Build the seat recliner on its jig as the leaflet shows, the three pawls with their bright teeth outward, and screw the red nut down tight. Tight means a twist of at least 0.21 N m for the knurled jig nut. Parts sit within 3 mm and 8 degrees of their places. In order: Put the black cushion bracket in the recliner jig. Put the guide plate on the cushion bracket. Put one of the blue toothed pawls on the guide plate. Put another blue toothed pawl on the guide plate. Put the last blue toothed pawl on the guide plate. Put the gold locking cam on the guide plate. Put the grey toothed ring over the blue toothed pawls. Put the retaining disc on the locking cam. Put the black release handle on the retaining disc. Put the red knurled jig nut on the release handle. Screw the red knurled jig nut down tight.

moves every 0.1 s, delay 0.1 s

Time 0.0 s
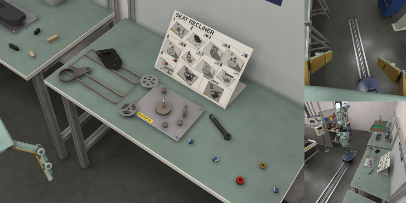C550 R408746370529589466418505443176e316575414

hold
B500497502
B500490507
B500481515
B500470523
B499461530
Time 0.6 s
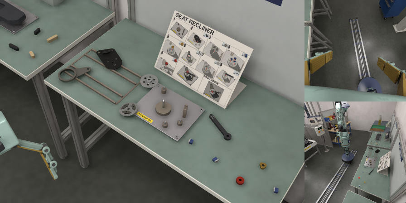C550 R413746371531589466420505441176e319575413

B498452536
B497446541
B495440546
B492436549
B489433551
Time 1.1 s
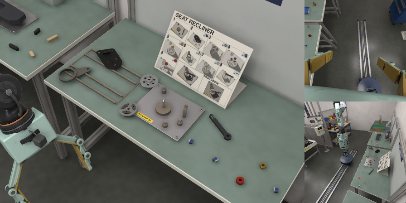C550 R440746376535589470429505430176e339575405

B487432552
B484433552
B482436550
B481441547
B481447543
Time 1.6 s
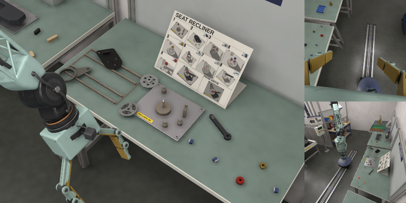C550 R470746383539589477443504418176e367575393

B482453539
B483461533
B485469526
B489478519
B493487512
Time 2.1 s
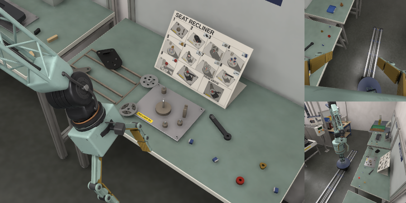C550 R487746387542589483454505412176e384575384

hold
hold
hold
hold
hold
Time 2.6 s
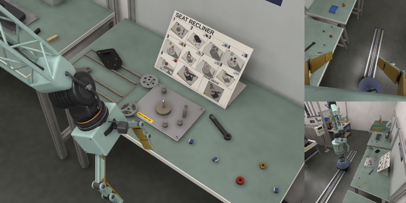C550 R488746388542589484455505411176e386575383

hold
R499499507500499501460
R497498517500497502460
R493497533500494503460
R491496546500493504460
R489497555500492505460
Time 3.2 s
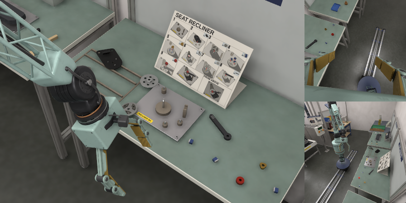C550 R487746395541590485459504409155e385575385

R488499560501492506460
R487501561502493505460
R486502561502493505460
R486503561502493505460
R487504561502494505461
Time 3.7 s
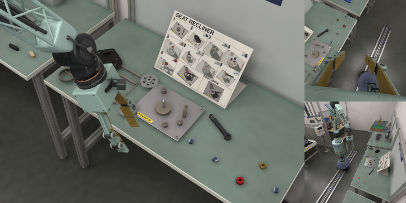C550 R480745425536593489470500405082e384576396

R487505561503494504500
R487506561503494504500
R487506560502494504500
R488507561502495504500
R487508561502495504500
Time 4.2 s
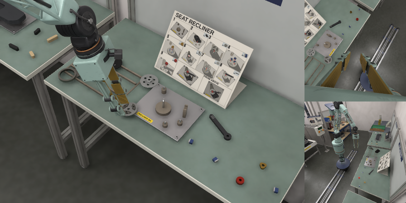C550 R473747457531595492480498402043e387580411

R487508560503495504500
R487509561503495504500
R488510561503495504500
R488511560502495503500
R488512559502495503500
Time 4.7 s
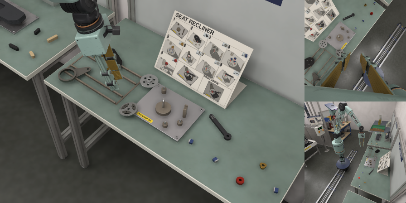C550 R466751489525597494488497401043e390587429

R488513560503495503500
R488514560503495503500
R488515560503495503500
R488516559502495503500
R488517559502495503500
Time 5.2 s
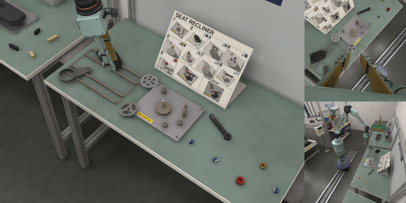C550 R459757520521598496496497400043e392598448

R488518559503495503500
R489519558503495503500
R489521557503495503500
R489523557503495503500
R489525557503495503500
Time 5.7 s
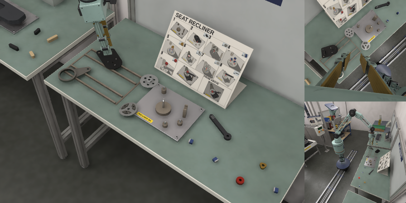C550 R453767550515599497504497400043e394614469

R490526556503495503500
R490529554503494503500
R489531553503494502500
R490534552503495502500
R490537550503495503500
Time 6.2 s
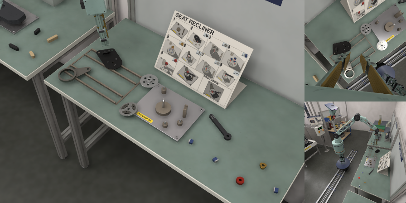C550 R446780579510600499514497401043e395635488

R492540548503495503500
R492543544503494503500
R492546541503494503500
R494548536503494503500
R496546530504495503500
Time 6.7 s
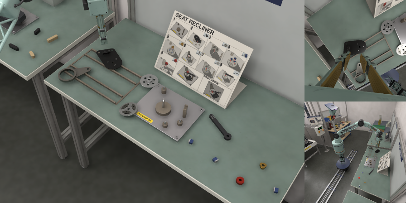C550 R440801603504600499523498403043e397664506

R497537521504496502500
R499525513503498501500
R500511506503499501500
R501504502
hold
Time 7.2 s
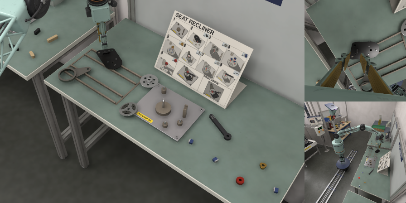C550 R438817613500600500529500404043e398683513

hold
hold
hold
hold
hold
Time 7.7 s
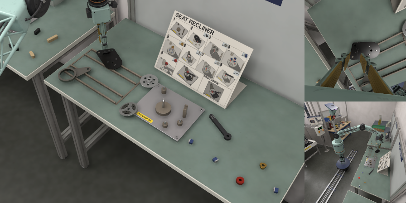C550 R439817613499600502529502404043e398682512

hold
R501504499500500499500
R503510499
R504518498500500498500
R505523497500501497500
R503523497
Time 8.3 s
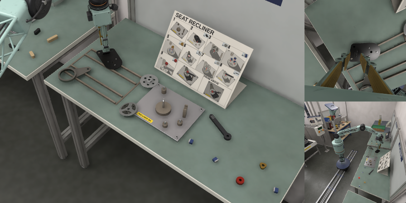C550 R440822612501600502529501404043e399684513

R503519499501500498500
R502513500
R500507500
R500503500
hold
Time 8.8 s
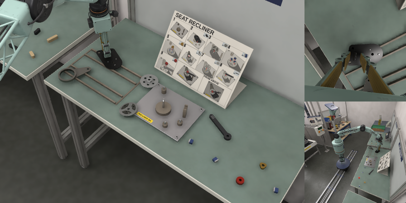C550 R441830612504600503529501404043e399688514

hold
R500500500500500500460
R500500500500500500460
R500500500500500500460
hold
R500500500500500500467
hold
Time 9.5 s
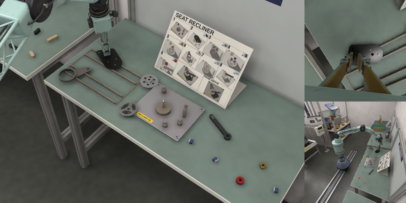C550 R441830612504600503529502404012e399688514

hold
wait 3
R500496500
R500492499500501500500
R503483496500506500500
R507477492500512500500
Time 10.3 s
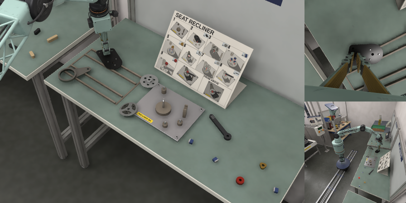C550 R441829612504600503529502404011e399687514

R512473485500521501500
R517475476499529502500
R523477469499533502500
R527479463499534501500
R530482460498534501500
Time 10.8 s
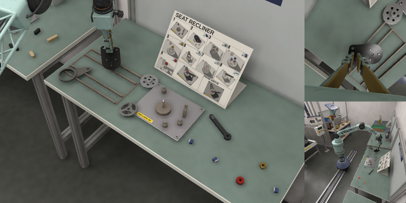C550 R448818602503600503487504401011e403673507

R531483458498534501500
R531486457497533502500
R532487456497532501500
R533488456497531501500
R533489455497530501500
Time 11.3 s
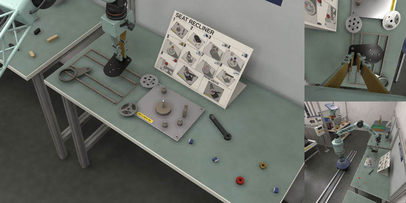C550 R465810580502600502431503427011e414659495

R533490455497530501500
R532491455498530501500
R532492456498530501500
R533492455498529501500
R533494455497530501500
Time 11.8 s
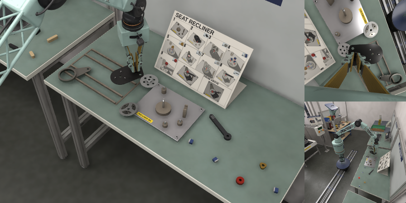C550 R482806557500600500403500475011e425650482

R533495456498531500500
R532495455498531500500
R532495455499531500500
R533497456499533500500
R533498457499534500500
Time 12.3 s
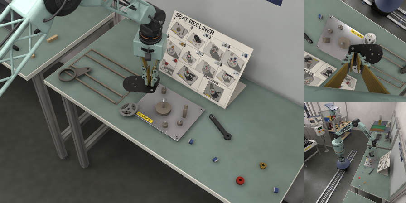C550 R500804533500600500405500532011e436645468

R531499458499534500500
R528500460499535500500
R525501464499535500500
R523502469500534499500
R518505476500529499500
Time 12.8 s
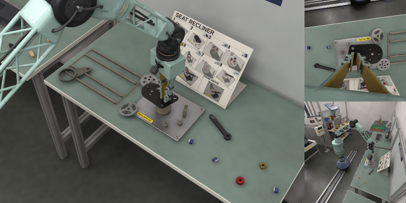C550 R516804512500600500444500583011e446643455

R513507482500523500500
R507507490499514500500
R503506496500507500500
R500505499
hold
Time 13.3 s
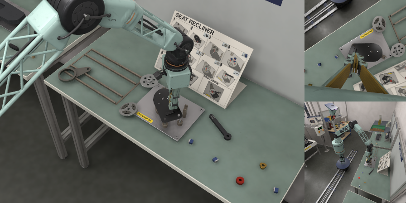C550 R522808504500600500478500597000e451645451

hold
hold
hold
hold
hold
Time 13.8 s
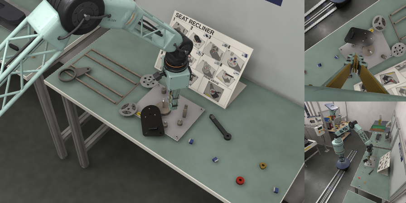C550 R522809504500600500478500598000e451645451

hold
R499499499497496500540
R497498499494491499540
R494497498489483497540
R492496497484476496533
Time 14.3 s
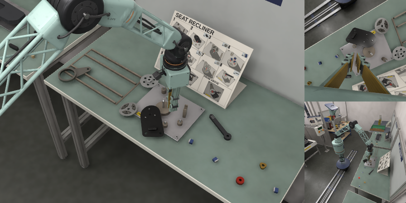C550 R521808503501600495469505595018e450645453

R489496496480472495500
R487497495479470495500
R485497494478469494500
R484498493477469494500
R482500494477469494500
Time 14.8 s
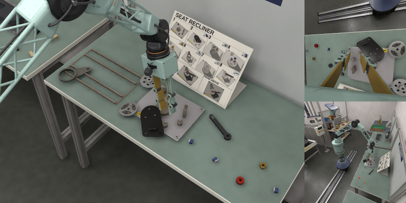C550 R515806500519593469428535560044e440646465

R481501493478469494500
R480501493478469494500
R480502493478469494500
R480504493478469494500
R480505492478470494500
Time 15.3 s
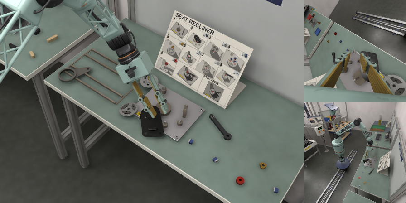C550 R505807496549575457416554497044e424646479

R480506493478470494500
R481508494478469494500
R481507494478469494500
R483508494479469495500
R485510495479470495500
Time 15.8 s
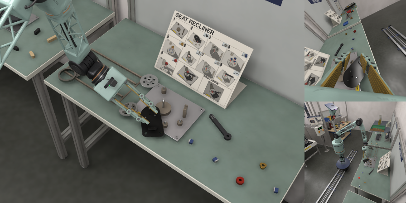C550 R495810493578554469441548435044e413650490

R486511496480470495500
R488510498481471495500
R490510498482474496500
R493508499487480496500
R495507500492487497500
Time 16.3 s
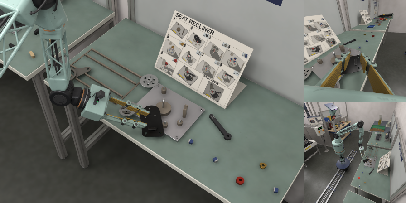C550 R488815491591542497487522403044e413661496

R498503500496494499500
hold
R500500499500500500500
R500500499
hold
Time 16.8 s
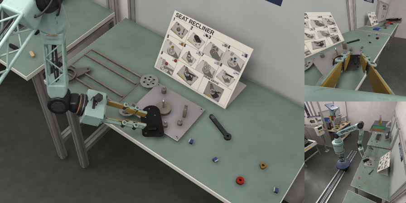C550 R488817491592540503496517402044e415665497

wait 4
R503503500
R506507499
R510513499502499501500
R514517499
R516519498502499501500
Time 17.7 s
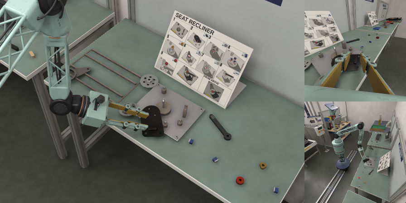C550 R490819491591540504496518402044e418668497

R514519499502499501500
R511515500502499501500
R509511500
R506508500
R503504500
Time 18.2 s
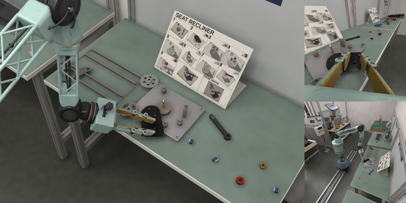C550 R497828491591541505496521402044e426675495

R501502500
hold
hold
hold
R500500500500500500460
R500500500500500500460
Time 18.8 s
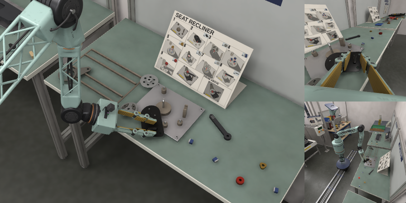C550 R498829491591542506497521402044e427677495

R500500500500500500460
R500500500500500500463
hold
hold
hold
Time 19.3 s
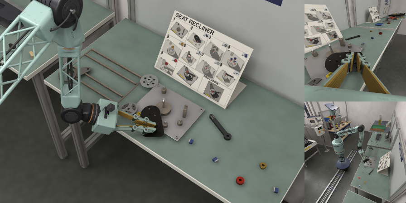C550 R498829491591542506497521402011e427677495

hold
R500495500
R501489500
R503477502499499501500
R505466503498497503500
R512456507496495505500
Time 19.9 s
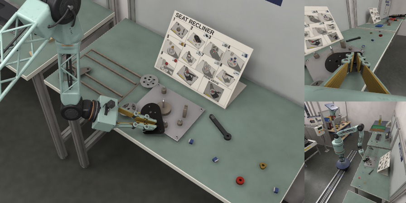C550 R498823491590543506498518402011e426672493

R520453511495493507500
R530460517493491509500
R536470521492488510500
R537486521492487511500
R532498518494487510500
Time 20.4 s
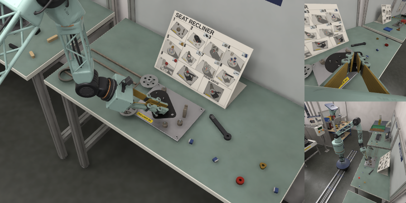C550 R512805499581557511511504401011e427642474

R521505511497490506500
R511506505499494502500
R503504501
R500502500
hold
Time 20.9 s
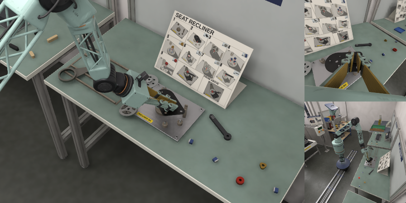C550 R520807503575564516522499402011e433639466

hold
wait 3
R500500499501500500500
R500502499503499500500
R499504499504498500500
R499504499
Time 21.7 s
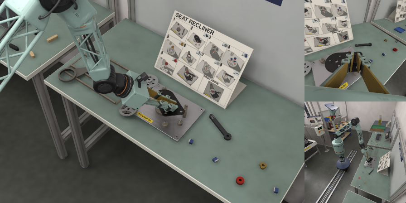C550 R520808503575564517522501402011e434640466

R499504499
R499503500
R500503500
hold
R500500500501500500500
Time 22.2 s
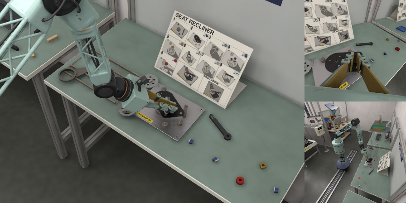C550 R520810503575564519523502403011e436642466

R500499500
R500499501
R499500501
hold
R498499499
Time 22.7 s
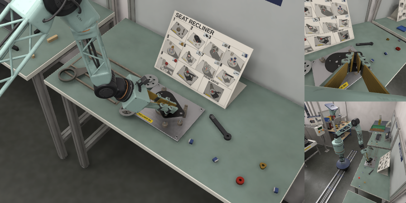C550 R520811503574564520523503403011e436642466

R499499498
R500501499
R500503500
R500504500
R500503500
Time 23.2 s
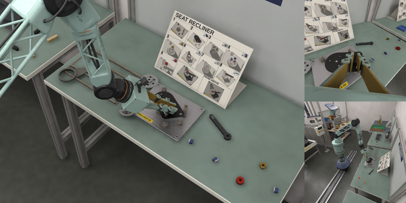C550 R520812503574564520523503403011e436643466

R500503500
R500503500
R500502500
hold
hold
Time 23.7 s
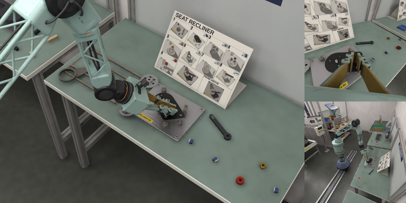C550 R520814503575564520523503403011e437645467

R499499500
hold
R498499500
R498499499
R499500499
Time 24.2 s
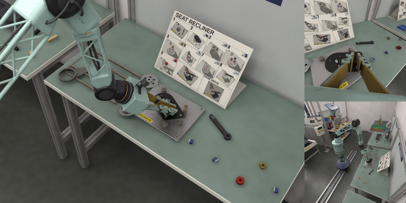C550 R519814503575564520523503403011e437645467

R500502499
R500504500
R500504500
R500504500
R500504500
